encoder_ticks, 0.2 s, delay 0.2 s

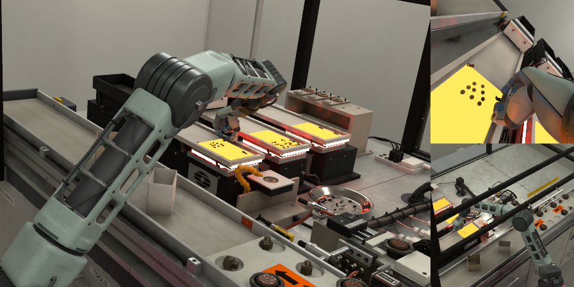R joints 2 36 24 68 23 68 -81, 947 178 136, 0 0 -100, 0 100 0, 10, tips 14 24 90, 14 56 91, 5 36 62, -9 34 56, -18 33 50. Camera -57 -862 644, 64 69 -34, 75 -65 11
2070,2462,2319,2827,2311,2820,1130,10,14,24,90,14,56,91,5,36,62,-9,34,56,-18,33,50

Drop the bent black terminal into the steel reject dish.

2071,2463,2320,2834,2312,2815,1127,10,14,24,90,14,56,91,5,36,63,-9,34,56,-18,33,50
